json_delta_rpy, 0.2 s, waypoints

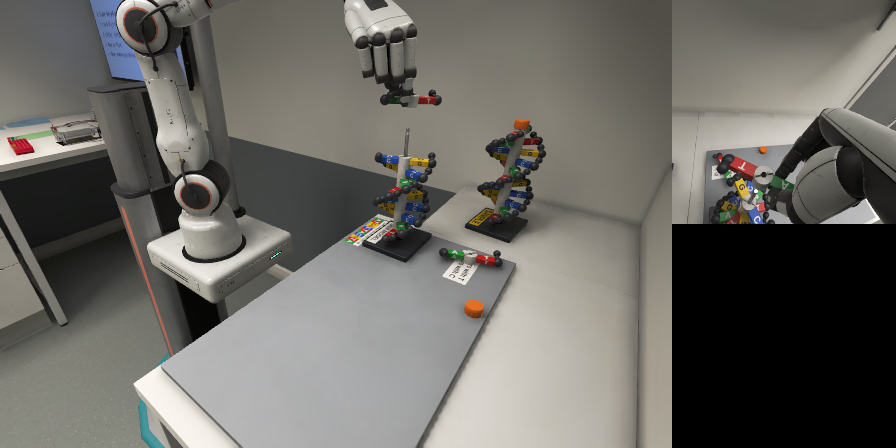R 487 210 1264, 13 18 -97, 79 -61 0, 4, tips 22 48 176, 23 81 178, 9 64 89, -15 61 80, -31 59 72. Base. Camera 819 -453 1373, -52 70 -48, 80 59 -1

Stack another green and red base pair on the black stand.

{"arm": {"position": {"x": 0.0, "y": -2.1, "z": -46.8}, "rotation": {"roll": 0.7, "pitch": 0.6, "yaw": -1.1}, "grip": 0.00, "thumb": {"thumb_x": 2.4, "thumb_y": 16.8, "thumb_z": -5.0}, "index": {"index_x": 2.4, "index_y": -15.9, "index_z": -5.7}, "middle": {"middle_x": -0.1, "middle_y": 0.0, "middle_z": -0.2}, "ring": {"ring_x": 0.5, "ring_y": -0.8, "ring_z": -0.1}, "little": {"little_x": 0.7, "little_y": 0.0, "little_z": -0.1}}, "base": {"forward": -0.4, "left": -0.2, "turn_left": 0.0}}
